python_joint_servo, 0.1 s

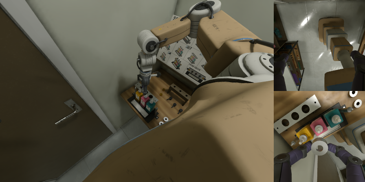R joints 94 49 -112 116 -72 -6 9, 324 -317 1068, -1 1 -100, -83 55 1, 28, tips 0 -22 146, 0 22 146. L joints 143 20 -122 96 -84 57 -119, 332 230 1364, -18 0 -98, 0 -100 0, 126, tips 0 75 146, 0 -74 147. Torso joints 723. Base. Head -40 55. Camera 70 -48 1582, 44 -37 -82, -64 -77 0
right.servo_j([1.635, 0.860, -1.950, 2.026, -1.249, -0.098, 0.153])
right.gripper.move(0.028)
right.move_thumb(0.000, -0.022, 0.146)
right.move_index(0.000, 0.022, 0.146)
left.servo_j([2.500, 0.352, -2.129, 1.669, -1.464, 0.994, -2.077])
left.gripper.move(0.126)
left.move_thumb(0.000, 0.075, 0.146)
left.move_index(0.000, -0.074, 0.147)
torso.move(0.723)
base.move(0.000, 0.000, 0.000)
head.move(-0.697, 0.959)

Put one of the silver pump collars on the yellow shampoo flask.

right.servo_j([1.622, 0.821, -1.957, 1.829, -1.221, -0.053, -0.093])
right.gripper.move(0.013)
right.move_thumb(0.000, -0.009, 0.142)
right.move_index(0.000, 0.003, 0.140)
